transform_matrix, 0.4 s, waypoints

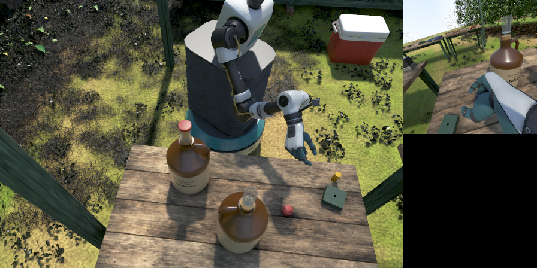R 653 -369 252, 76 11 -64, 15 -99 1, 22, tips 15 21 124, 15 73 126, 6 43 74, -10 40 67, -22 39 60. Base. Camera 693 -997 1125, -39 42 -82, 75 67 -1
matrix: 0.628 0.145 0.765 0.653 0.100 -0.989 0.105 -0.369 0.772 0.010 -0.636 0.252; gripper: 0.022; thumb: 0.015 0.021 0.124; index: 0.015 0.073 0.126; middle: 0.006 0.043 0.074; ring: -0.010 0.040 0.067; little: -0.022 0.039 0.060
base: 0.000 0.000 0.000

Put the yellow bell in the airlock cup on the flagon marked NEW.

matrix: 0.615 0.371 0.696 0.702 0.250 -0.929 0.275 -0.271 0.748 0.005 -0.664 0.151; middle: 0.007 0.044 0.074; little: -0.021 0.039 0.059
base: 0.000 0.000 -0.001
